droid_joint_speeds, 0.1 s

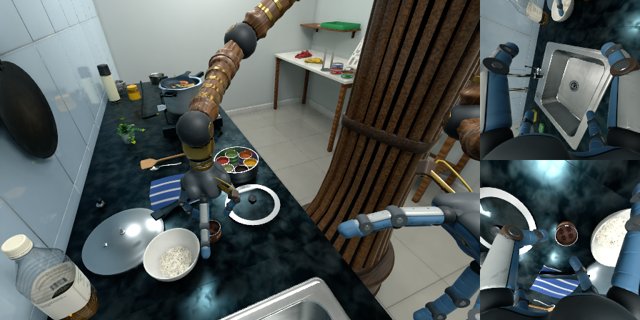R joints 23 53 -85 62 55 -78 78, 745 -105 97, -2 0 -100, 80 -59 -2, 69, tips 0 -44 179, 146 0 157, 0 44 179, -144 0 159. L joints 19 -1 6 114 41 -81 19, 662 317 259, 67 -40 -63, -66 -70 -26, 195, tips 0 110 179, 110 0 179, 0 -110 179, -110 0 179. Torso joints 639. Base. Camera 944 324 619, -48 -65 -59, -79 61 -4

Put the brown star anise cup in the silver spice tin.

[-0.13, 0.02, 0.03, -0.13, -0.03, 0.01, 0.08, 0.65, 0.000, 0.000, 0.000, 0.000, 0.000, 0.000, 0.000, 0.000, 0.000, 0.000, 0.000, 0.000, 0.00, 0.00, 0.00, 0.01, 0.00, 0.00, 0.00, 0.00, 0.000, 0.000, 0.000, 0.000, 0.000, 0.000, 0.000, 0.000, 0.000, 0.000, 0.000, 0.000, 0.000, 0.000, 0.000, 0.00]
